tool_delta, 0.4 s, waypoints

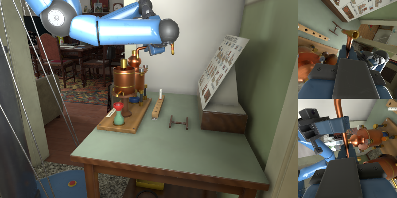R -5 88 863, -29 31 90, 26 94 -24, 12. L 58 79 893, 36 72 -60, 15 -68 -72, 12. Base. Camera 1176, 1 35 94, 100 -2 0

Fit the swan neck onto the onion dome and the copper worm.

R500500500500500500517 L500500500500500500488 B500500500
